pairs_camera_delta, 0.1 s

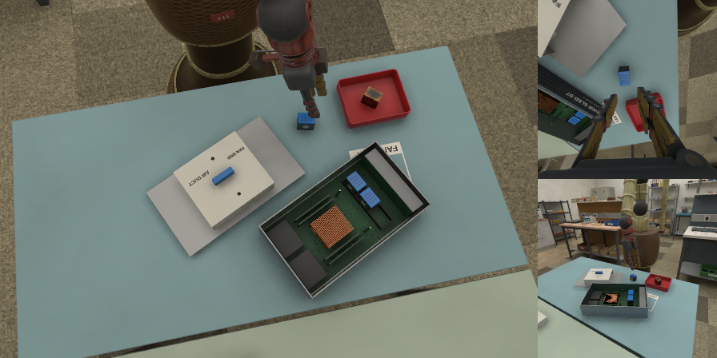R 98 -168 885, 27 30 91, 8 -95 29, 41. Camera 914, 1 -28 -96

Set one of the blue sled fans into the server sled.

position x=-13 y=+12 z=+21 rotation rx=-0.2 ry=-1.4 rz=-2.0
